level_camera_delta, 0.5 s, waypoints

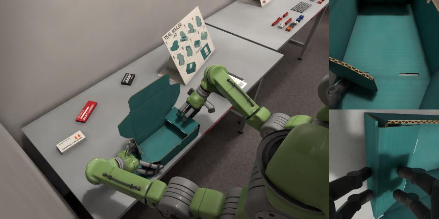R 71 817 712, -47 88 -11, -58 -39 -71, 33, tips 18 -23 145, 18 25 146, -18 20 144, -18 -24 145. L -103 865 535, 55 59 59, 71 3 -70, 126, tips 19 89 138, 18 -89 139, -18 -59 147, -18 78 144. Base. Camera 893, -2 73 68, 100 2 0

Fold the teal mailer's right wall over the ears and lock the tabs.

R499500500538513511493t500501500i500495499m500499500r500503499 L503510499498500498500t500500500i500503502m500503501r500494502 B500500500
